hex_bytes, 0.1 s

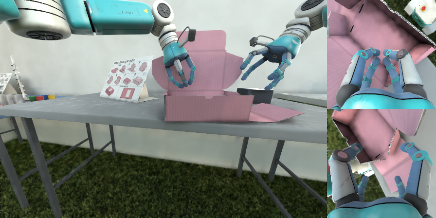R 306 -13 374, -58 81 2, 81 58 -3, 98, tips 0 -56 123, 56 0 123, 0 56 123, -55 0 123. L 75 7 382, 40 91 -11, -21 -2 -98, 13, tips 0 13 123, 13 0 123, 0 -13 123, -13 0 123. Base. Head 10 14. Camera 117, 0 25 97, 100 0 0

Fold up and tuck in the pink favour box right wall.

80080080080080080039280080080080080080080080080080080080081280C8338137818CAE57800800800800800800800800800800800800800800800800800
